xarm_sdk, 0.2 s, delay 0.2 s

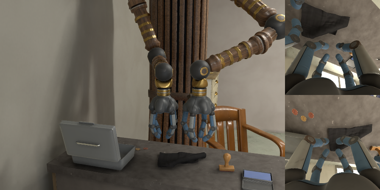R 505 84 122, 0 0 -100, 56 83 0, 40, tips 0 -30 179, 30 0 179, 0 30 179, -30 0 179. L 546 247 140, 0 0 -100, -97 24 0, 39, tips 0 30 179, 30 0 179, 0 -29 179, -30 0 179. Camera 1720 425 577, -92 -33 -21, -34 94 -1
right.set_servo_cartesian([505.4, 84.2, 121.6, 179.9, 0.0, 145.7])
right.set_gripper_position(173)
right.move_thumb(0.0, -29.7, 178.8)
right.move_index(29.6, 0.0, 178.8)
right.move_middle(0.0, 29.6, 178.8)
right.move_ring(-29.6, 0.0, 178.8)
left.set_servo_cartesian([545.8, 247.2, 140.1, -179.9, 0.1, -104.0])
left.set_gripper_position(171)
left.move_thumb(0.0, 29.6, 179.0)
left.move_index(29.8, 0.0, 178.7)
left.move_middle(0.0, -29.3, 178.7)
left.move_ring(-29.9, 0.0, 178.6)

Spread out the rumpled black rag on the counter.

right.set_servo_cartesian([505.4, 83.9, 121.6, 179.9, 0.0, 145.7])
right.move_thumb(0.0, -30.5, 178.0)
right.move_index(29.3, 0.0, 178.9)
right.move_middle(0.0, 29.3, 178.9)
right.move_ring(-29.3, 0.0, 178.9)
left.set_servo_cartesian([543.7, 257.4, 130.1, -179.9, 0.0, -120.2])
left.set_gripper_position(172)
left.move_thumb(0.0, 29.5, 179.0)
left.move_index(29.8, 0.0, 179.4)
left.move_middle(0.0, -29.8, 179.4)
left.move_ring(-30.0, 0.0, 179.4)
